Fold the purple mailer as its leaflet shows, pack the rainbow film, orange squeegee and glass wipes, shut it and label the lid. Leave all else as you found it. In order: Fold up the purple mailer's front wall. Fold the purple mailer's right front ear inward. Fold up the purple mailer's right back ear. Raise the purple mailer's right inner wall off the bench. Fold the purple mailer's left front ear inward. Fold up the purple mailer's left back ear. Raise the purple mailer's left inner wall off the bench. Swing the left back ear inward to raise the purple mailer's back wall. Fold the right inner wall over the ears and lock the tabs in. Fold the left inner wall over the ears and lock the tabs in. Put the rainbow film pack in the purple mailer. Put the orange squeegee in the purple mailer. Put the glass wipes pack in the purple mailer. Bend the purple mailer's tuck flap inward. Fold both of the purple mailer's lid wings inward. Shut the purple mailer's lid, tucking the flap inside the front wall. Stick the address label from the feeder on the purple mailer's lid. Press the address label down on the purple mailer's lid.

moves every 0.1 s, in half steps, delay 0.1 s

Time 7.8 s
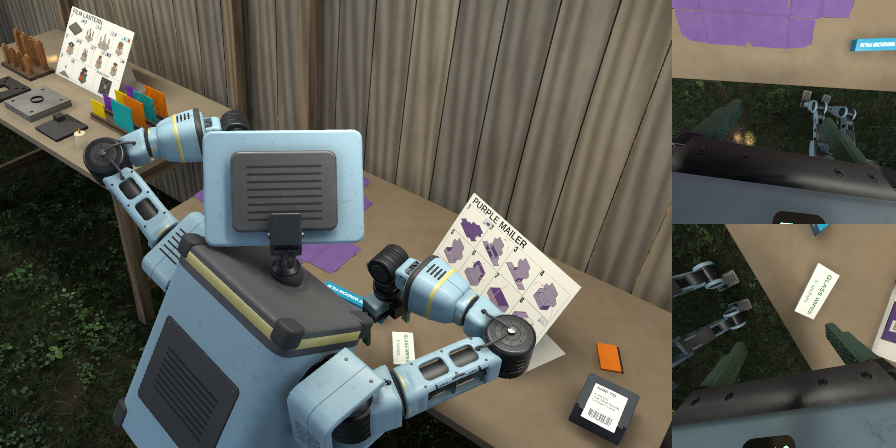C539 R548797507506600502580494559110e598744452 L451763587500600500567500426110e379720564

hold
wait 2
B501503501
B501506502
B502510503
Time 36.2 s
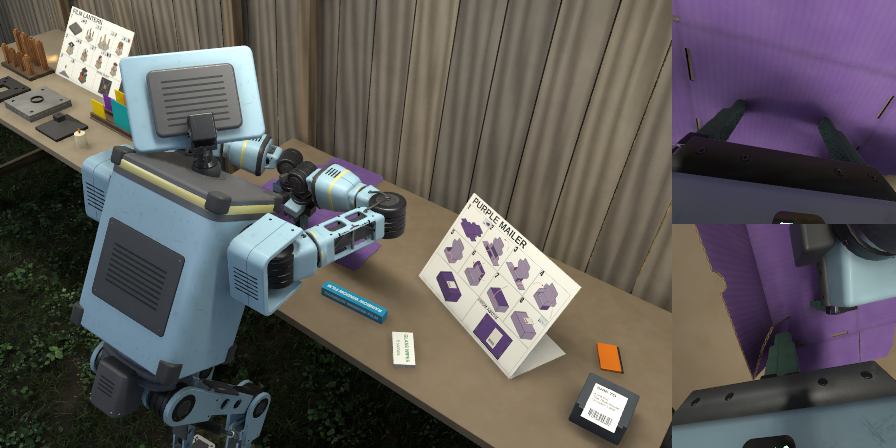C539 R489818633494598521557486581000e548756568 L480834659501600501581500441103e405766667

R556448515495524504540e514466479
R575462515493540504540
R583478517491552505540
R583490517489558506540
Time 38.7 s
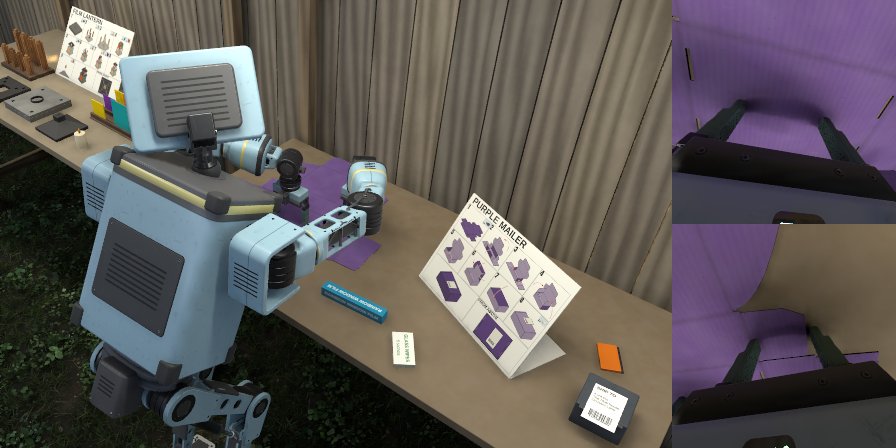C539 R534834657495600501585505447070e534765582 L480834659501600501581500441103e404766667

R492508507
R488506508
R488502508503500501500
R490494508504500501500
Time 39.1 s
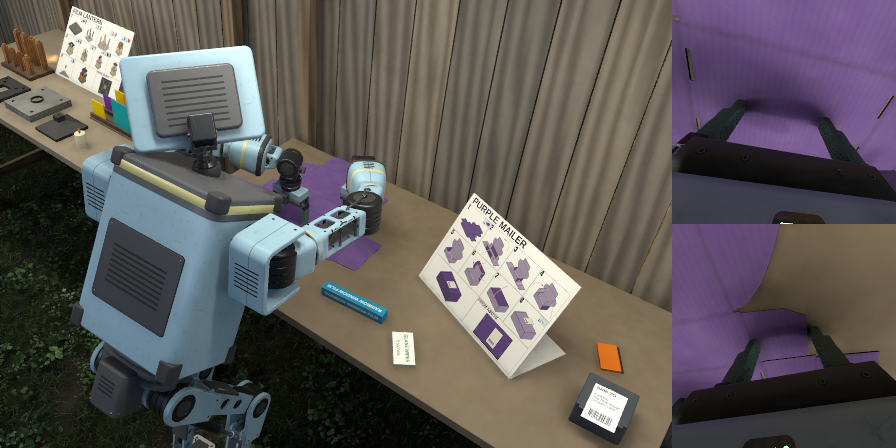C539 R534835657495600500585504447071e533765582 L480834659501600501581500441103e404766668

R495488504504498501500
R496486506504498501500
R496492506509500497500
R496498506516500492500
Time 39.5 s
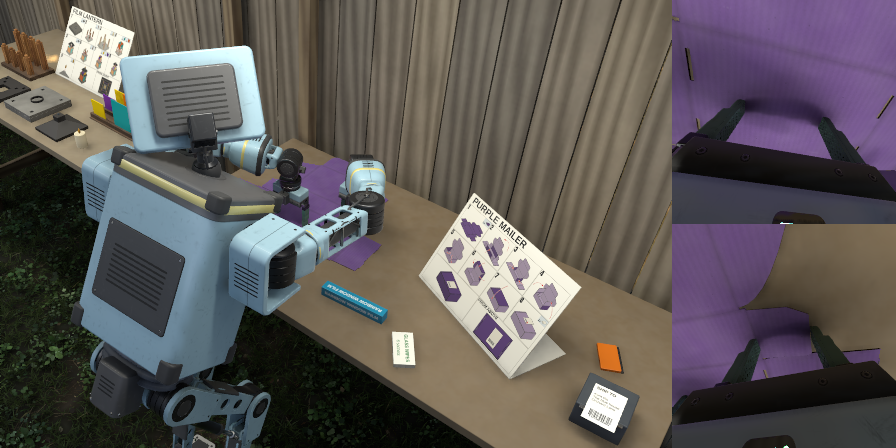C539 R533833658497600503585504447071e535764581 L480834659501600500581500441103e404766668

R496502506522504491500e534488468
R496502508525508492500
R496498508526514502500
R495490510527516512500
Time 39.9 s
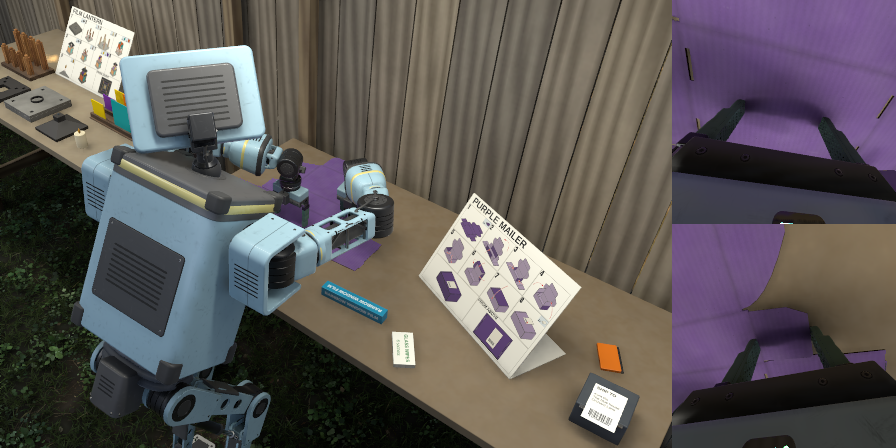C539 R533833658504598517583506444071e541762575 L480834659501600500581500441103e404766667

R489468512526512521500
R480448515525504523500
R467444521521498525500
R457450529516496528500
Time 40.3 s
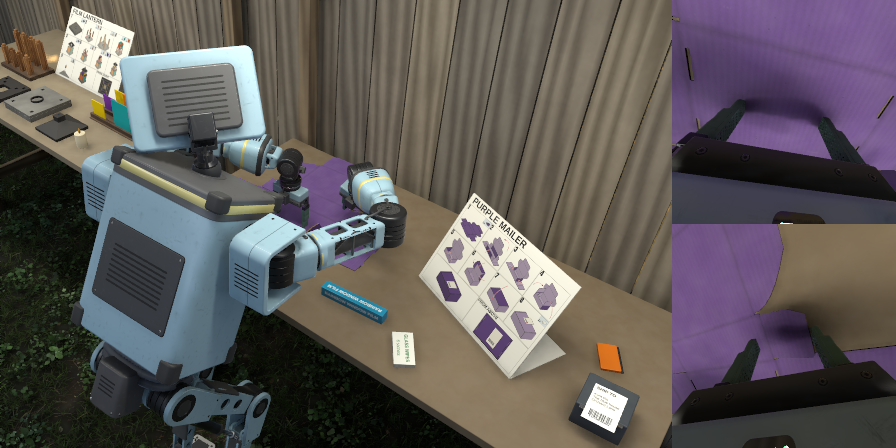C539 R533826659496594535576525440072e548762566 L480834659501600500581500441103e404766667

R448464534506494530500e489500518
R447476537496492527500
R449486538490490520500
R449498538488490515500
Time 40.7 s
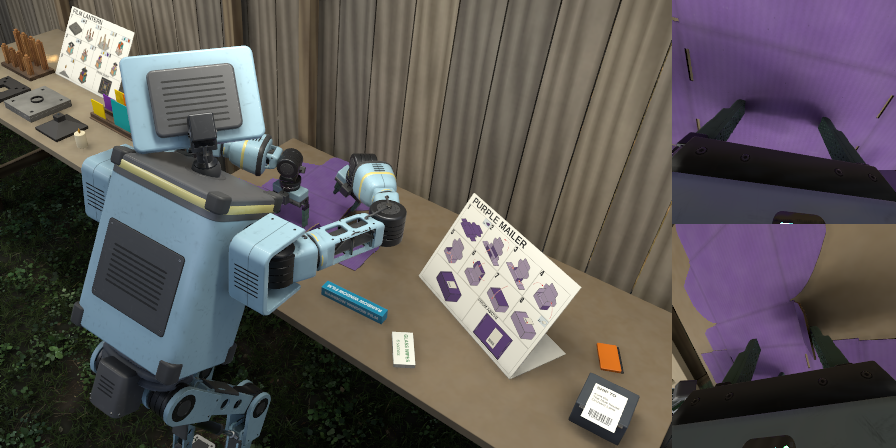C539 R523817666477590538572542444071e546762569 L480834659501600500581500441103e404766668

R449512538489492512500
R453524537491496509500
R460536532493496504500
R466540526497498503500
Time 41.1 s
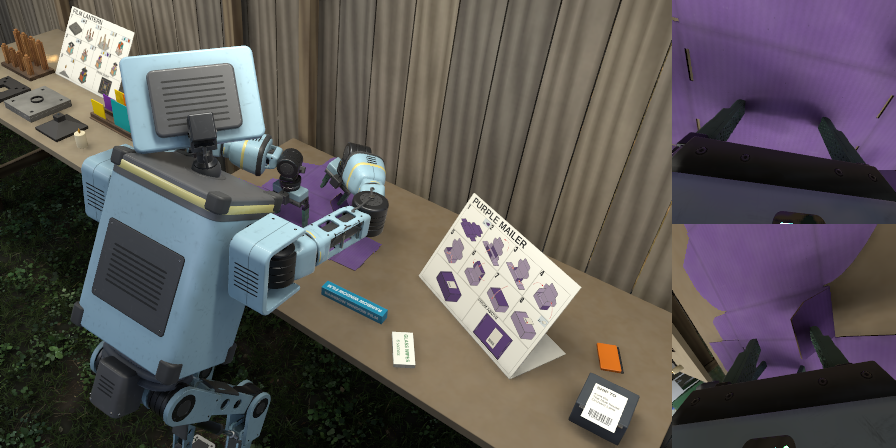C539 R512819673467590529571544444071e535765581 L480834659501600500581500441103e404766668

R478536518
R491520509499500498500
R511478496496500493500
R530438482489500487500e516448497
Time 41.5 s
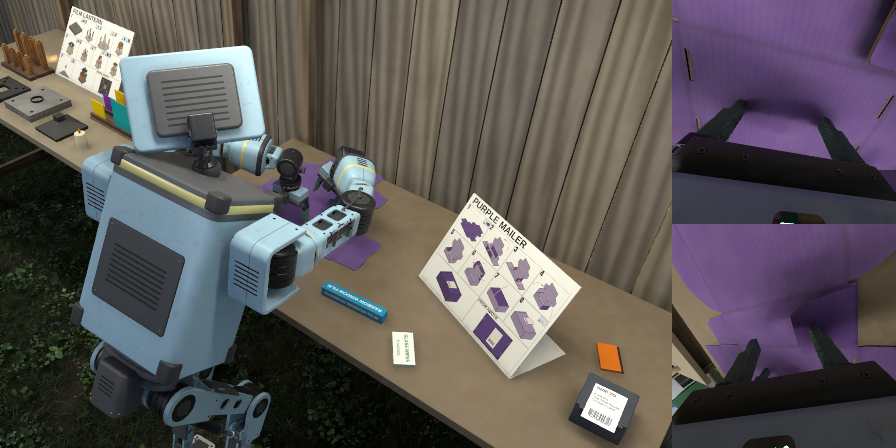C539 R507826677466590527571543445070e528768586 L480834659501600500581500441103e404766668

R547430463486498484500e528438489
R553446451484496482500
R564468432483494480500
R568484420483490480500
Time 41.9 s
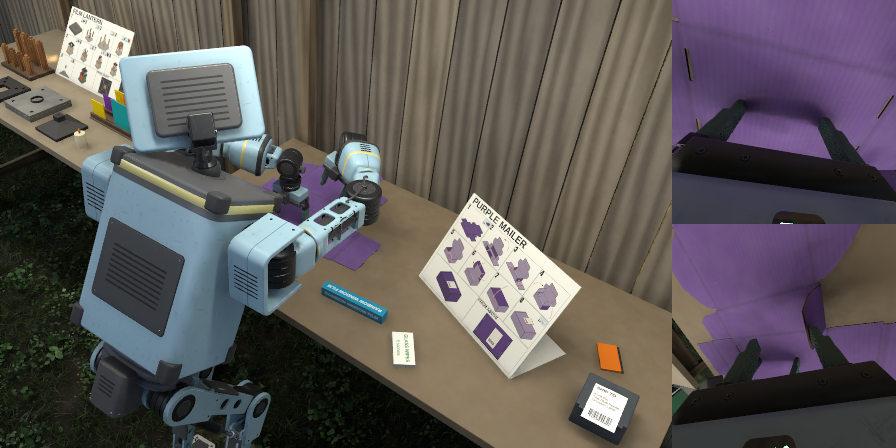C539 R516812669476596518576530442070e533757583 L480834659501600500581500441103e404766668

R567500410486490484500e558480441
R557514405487492487500e558486434
R544526399491496491500
R536536398491496492500
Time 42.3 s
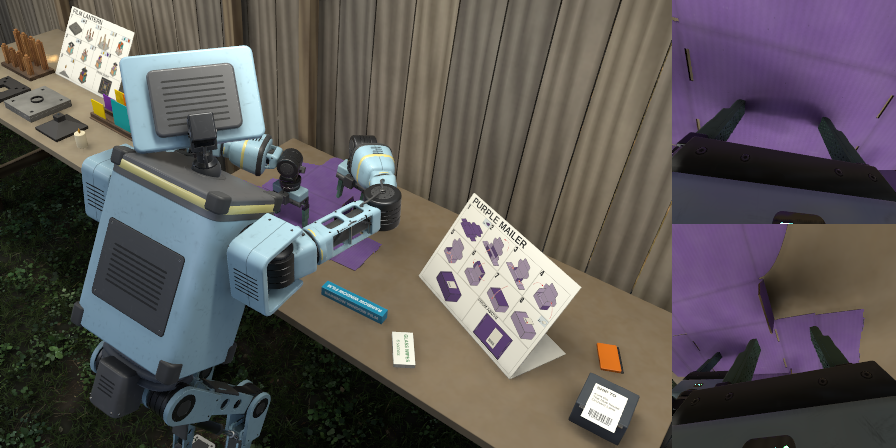C539 R529811650488599507582514445070e546753570 L480834659501600500581500441103e404766667

R530542399492496494500
R526546407494496496500
R520556426e528516438
R514564447497500499500e516520459
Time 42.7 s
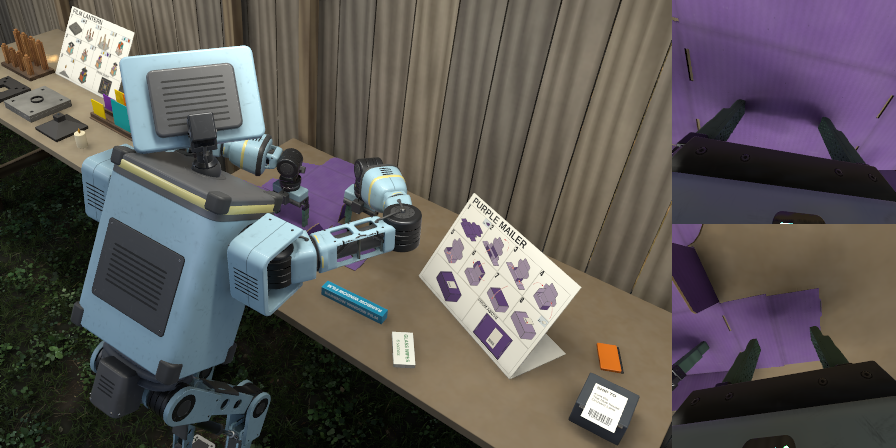C539 R536819628493600502585507447070e557755553 L480834659501600500581500441103e404766667

R510566467e508524474
R505558484
R502542493
R502522499
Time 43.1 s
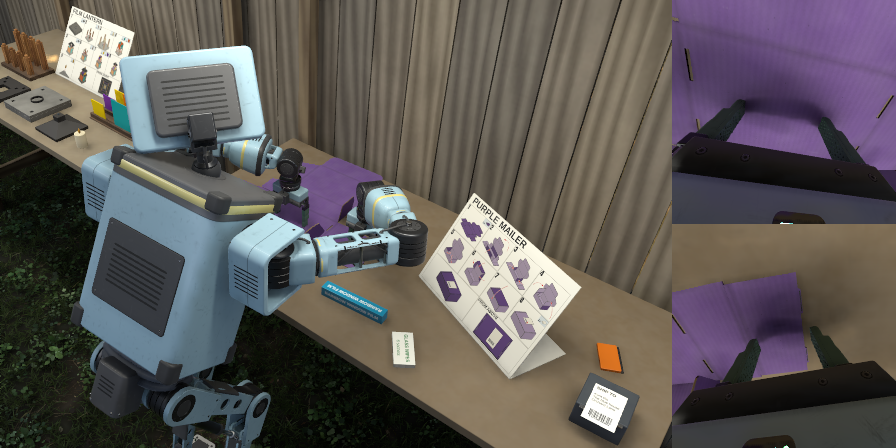C539 R538833619494600501585505447070e559760546 L480834659501600500581500441103e404766668

R501512502
hold
hold
R496510506
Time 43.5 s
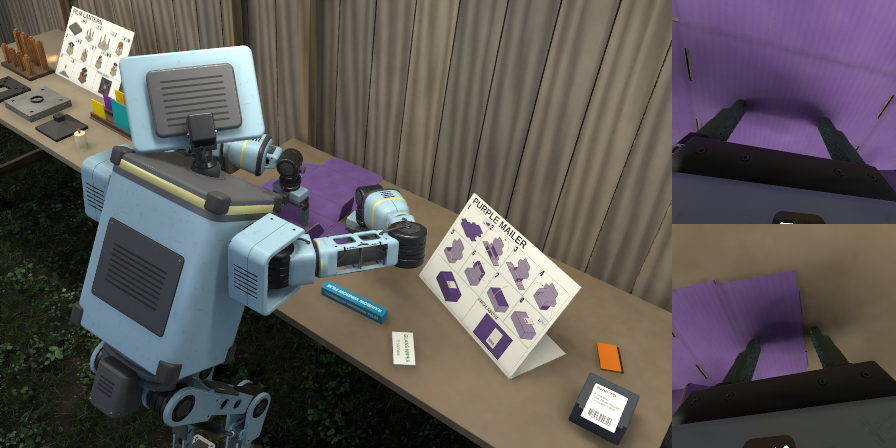C539 R538834618495600501585505447070e559761546 L480834659501600501581500441103e405766667

R491508509499498503500
R487508513
R485506513
R491500509505500503500
